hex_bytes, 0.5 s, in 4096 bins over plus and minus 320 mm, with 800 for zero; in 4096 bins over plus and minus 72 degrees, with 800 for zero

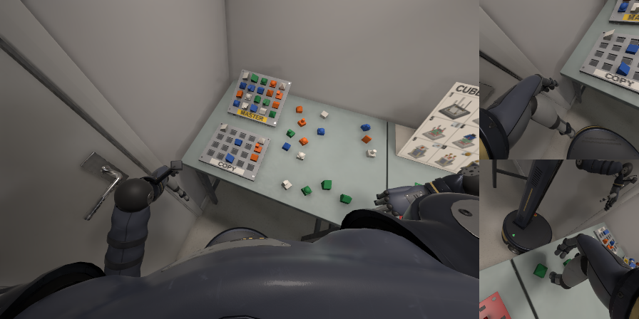R 465 577 117, -1 100 1, -98 -1 -20, 39, tips 15 20 124, 24 73 125, 7 74 125, -10 40 66, -21 39 60. L -204 561 209, 33 94 1, 52 -17 -84, 96, tips 15 12 123, 21 -106 124, 4 -106 125, -13 -107 122, -28 -104 102. Base. Camera 653, 0 88 48, 100 0 0

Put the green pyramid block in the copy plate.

83D7C18778008067E299F800800800800800800800800800800800800800800800800800800800800800000800800800800800800800800800800800800800800800800800800
